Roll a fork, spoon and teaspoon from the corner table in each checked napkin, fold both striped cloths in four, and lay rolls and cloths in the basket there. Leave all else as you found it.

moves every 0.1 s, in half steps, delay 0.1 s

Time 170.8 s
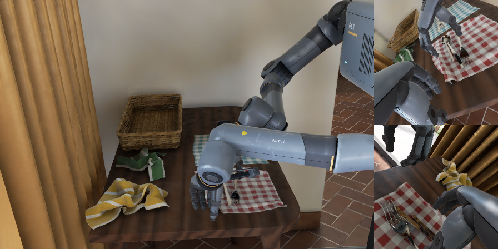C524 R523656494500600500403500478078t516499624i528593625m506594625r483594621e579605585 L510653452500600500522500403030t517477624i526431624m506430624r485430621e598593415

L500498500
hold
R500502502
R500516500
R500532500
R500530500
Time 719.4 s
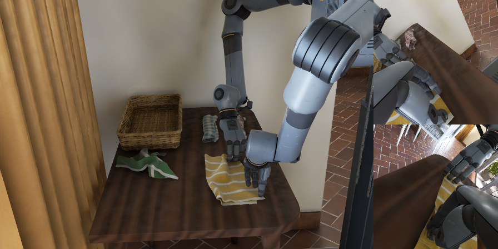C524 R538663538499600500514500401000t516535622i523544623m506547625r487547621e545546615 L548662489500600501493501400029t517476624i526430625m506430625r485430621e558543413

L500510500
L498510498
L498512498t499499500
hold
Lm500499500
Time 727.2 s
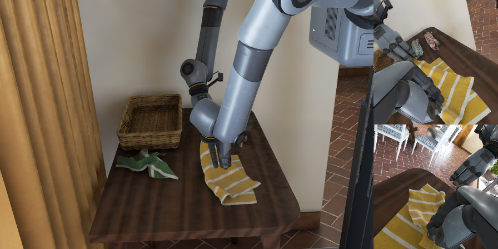C524 R517637535516599500516498401000t516535623i523544622m506548625r487547621e535521600 L521637485516599500495501400000t515461621i524451624m506447623r487449621e544516429

R462490498499500492500e495516489 L460490501501500492500t501498500i500502500m500501500e490508517
R462492498499500492500e495520491 L460490501499500492500t500501502i500498501m500503501e490516515
R460494501501500492500e497526490 L460492501499500492500t500500502e489524513
R464496502501500492500e497528488 L462496500501500492500t500499501i500499500e490526515
R478498503 L476498501t501496501e493520509
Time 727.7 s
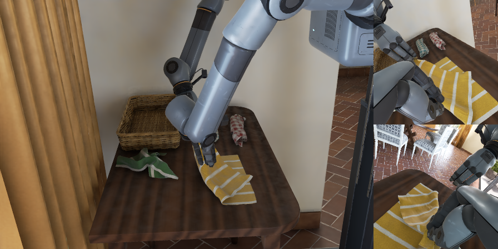C524 R506635535524597501516497401000t516535623i523544622m506548625r487547621e533527596 L510634485524597500495502400000t516464623i524448625m506449625r487449621e540521435

R492500501 L494500501500500498500t501495500e500506500
Lt501497500i500501500
Lt501491497i500506498m500502498
Lt502487495i499509497m500504498
Lt501490497i500506498m500502499
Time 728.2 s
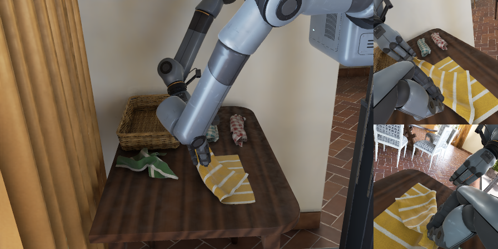C524 R504634535526597501515497401000t516535623i523544622m506548625r487547621e533528596 L508634485526597500495502400000t517460624i524449625m506449625r487449621e540522435

Lt501498499i500502499m500501500
Lm500500499
Lt501498499m500500499
L506500501
L535510510496498502500t500501500i500498500m500496501r500496500e510504479
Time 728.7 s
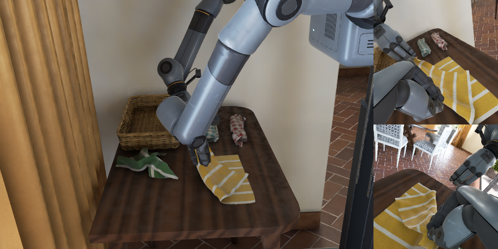C524 R504634535525597501515497401000t516535623i523544622m506548625r487547621e533528596 L508634485526597500495502400000t517460623i524449625m506449624r487449621e540522435

L567522522492494503500t500509500i501491500m500492500r499493500e520508461
L580530529493494505500t500515500i502484500m500483500r498483500e523518457
L578532533493494505500t500514500m500485500r499486500e518526468
L567536539491492505500i501490500m500490501e505522489
L557540544489492505500r500496500e489520513
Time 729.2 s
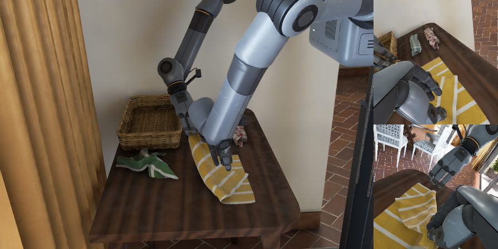C524 R504634535525597501515497401000t516535623i523544622m506548625r487547621e533528596 L526641492522597495500495400024t517474623i525433625m506433624r486433621e544525427

L552546548486492504500
L548552551484492502500
L541556556482492500500
L534556554482492502500
L520536536490494503500
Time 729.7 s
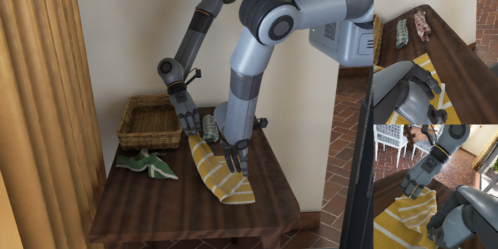C524 R504634535525597501515497401000t516535623i523544622m506548625r487547621e533528596 L538655506521596482508480402029t516476623i526430625m506431625r485430621e538531439

L508512513
hold
L502500498500500500500
hold
hold
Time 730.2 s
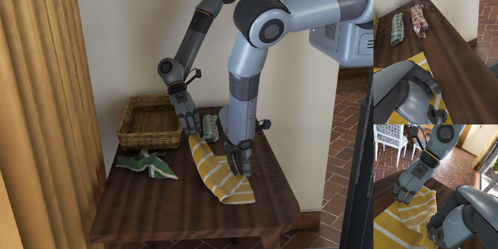C524 R504634535525597501515497401000t516535623i523544622m506548625r487547621e533528596 L541658509521596480510478403029t516476623i526430625m506431625r485430621e536534446

L502498502501502510500
L506498501502504520500
L510498501503506524500
L510498503501506526500
L508498503501504526500
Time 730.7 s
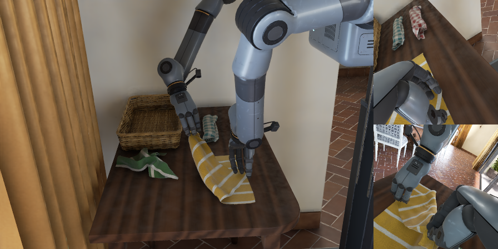C524 R504634535526597501515497401000t516535623i523544622m506548625r487547621e533528596 L541658509506598481510480403029t516476623i526430625m506431625r485430621e537534443

L508498503503504524500
L508498503503506524500
L508498501503506522500
L506500499502502514500
hold
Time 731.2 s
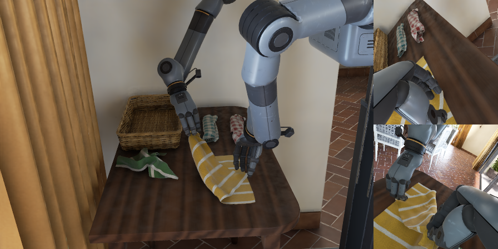C524 R504634535526597501515497401000t516535623i523544622m506548625r487547621e533528596 L542657510483597483511485402029t516476623i526430625m506431625r485430621e539537439

hold
L500506500
L500510500
L502512500
L502510500
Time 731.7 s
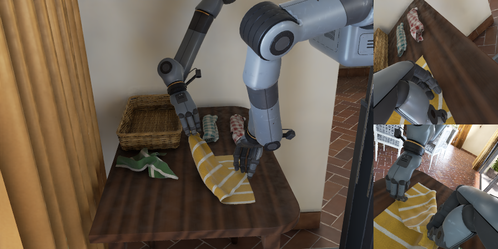C524 R504635535526597501515497401000t516535623i523544622m506548625r487547621e533528596 L542659510483597483511485402029t516476623i526430625m506431625r485430621e539539439

L500510500
L500508500
L500508500
L500508500
L500506500
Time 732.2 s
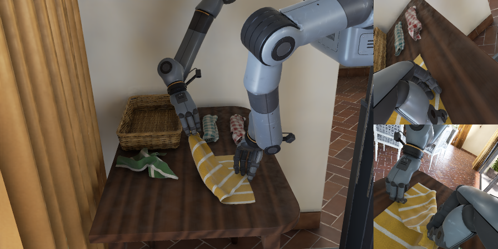C524 R504635535525597501515497401000t516535623i523544622m506548625r487547621e533528596 L542661510483597483511485402029t516476623i526430625m506431625r485430621e539541439

L500506500
hold
L500506498498502500500
Li500498501
hold
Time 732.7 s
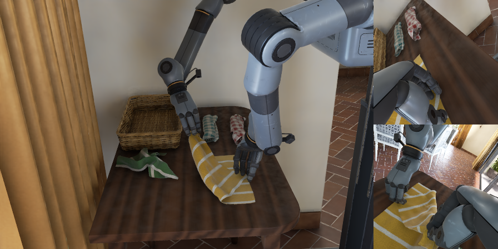C524 R504634535525597501515497401000t516535623i523544622m506548625r487547621e533528596 L542662510483597483510485402028t516476623i525432624m506431625r485430621e539542439

L502506496i500497501
R504502500 L505506493
R508502499500500502500e503500510 L509506489i500496501
R510502499500500504500e506504517 L515506486e500500500
R512502497500500504500e504506516 L517506486i500497501
R510504499500500504500e508502515 L515508488
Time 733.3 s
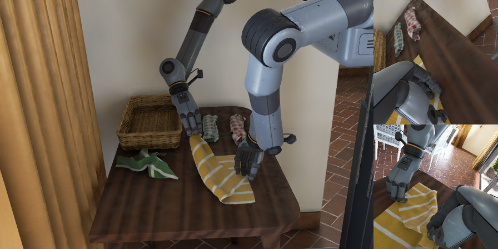C524 R505635535524597501516497401000t516535623i523544622m506548625r487547621e534528598 L544661509482597483510485402029t516476623i526431624m506431625r485430621e540542438

R510504499498500504500e506504515 L515508488e507510489
R510504499498500504500e506506515 L517508486498500498500e510512483
R510502499e506504513 L517508486e510512485
R510502499500500502500e505502511 L515508486e509508487
R510502499500500504500 L515508488e509510487
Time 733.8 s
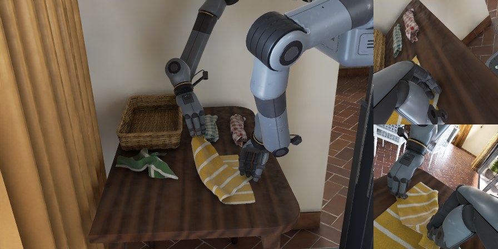C524 R508636535521598500516497401000t516535623i523544622m506548625r487547621e535529602 L546661507483597484510485402029t516476623i526430625m506431625r485430621e542543435

R510504499500500504500 L517508488e511514487
R508504499500500504500 L517508486
R506502497
Li500499501
hold
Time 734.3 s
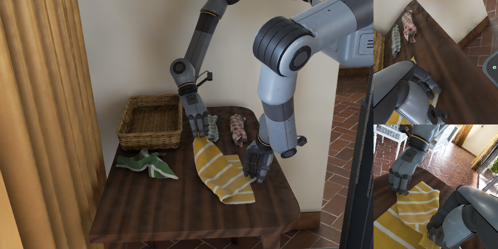C524 R510637534517598501516498401000t516535623i523544622m506548625r487547621e536529604 L549661505483597484510485402030t516476623i526429625m506431625r485430621e544545431

hold
Li500499500
Li500499500
hold
L503508494
R506502499 L509508489498498500500i500501500
R514506500500500502500 L512508484e514512482
R518508500500500504500 L514508482498498500500e519514476
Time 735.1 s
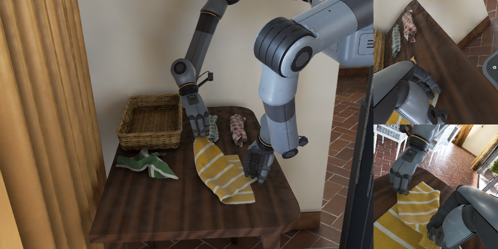C524 R511637535517599501516498401000t516535623i523544622m506548625r487547621e536529604 L550661504483597484511485402029t516476623i526430625m506431625r485430621e545545430

R518506498498500504500 L514506480e520514478
R516506498 L514506482498496500500
R518508500500500502500 L512506483500496500500
R516508500500500504500 L512506484500498500500e520512480
R516508500500500504500 L512504483498496500500e520510480
